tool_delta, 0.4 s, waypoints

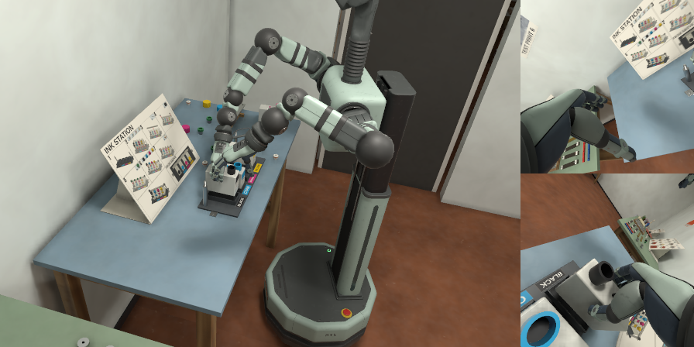R -70 931 1241, 0 100 1, -20 1 -98, 41, tips 13 12 104, 17 66 105, 4 65 105, -11 65 102. L -23 728 978, 0 100 0, 100 0 8, 81, tips 13 10 103, 18 -89 104, 3 -89 105, -11 -90 102. Base. Camera 1864, 4 59 80, 100 -7 0

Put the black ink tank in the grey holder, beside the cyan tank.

R501500502500500500485t501523495i500488498m500494499r501498500 L500500500 B500500500
